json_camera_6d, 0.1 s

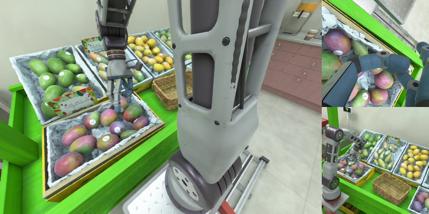R -133 -16 427, 10 96 26, -27 28 -92, 29, tips 18 29 101, 18 74 147, -18 23 147, -18 -49 146. Base. Camera 572, 0 -70 -71
{"arm": {"position": [-0.133, -0.016, 0.427], "rotation": [0.957, -0.023, -0.291, -0.273, 0.282, -0.920], "gripper": 0.029, "thumb": [0.018, 0.029, 0.101], "index": [0.018, 0.074, 0.147], "middle": [-0.018, 0.023, 0.147], "ring": [-0.018, -0.049, 0.146]}, "base": [0.000, 0.000, 0.000]}

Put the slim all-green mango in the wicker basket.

{"arm": {"position": [-0.139, -0.003, 0.450], "rotation": [0.974, -0.208, -0.093, -0.071, 0.114, -0.991], "gripper": 0.030, "thumb": [0.018, 0.028, 0.099], "index": [0.018, 0.074, 0.147], "middle": [-0.018, 0.023, 0.147], "ring": [-0.018, -0.049, 0.146]}, "base": [0.000, 0.000, 0.000]}
